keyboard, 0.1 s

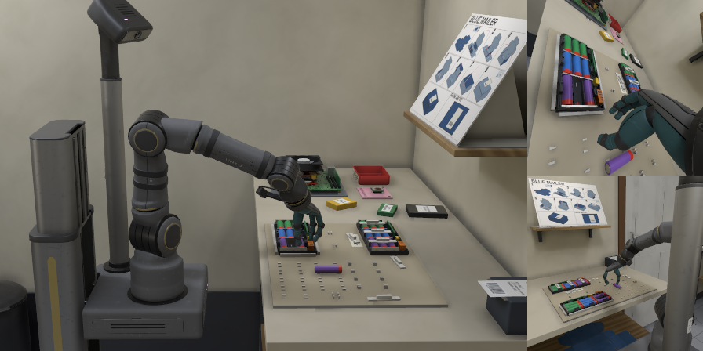R 112 598 1564, -2 100 0, 70 1 71, 38, tips 13 14 104, 20 65 106, 5 64 105. Base. Camera 668, 0 27 96, 100 -1 0

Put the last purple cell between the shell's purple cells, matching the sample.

> d4 r1 s4 q3
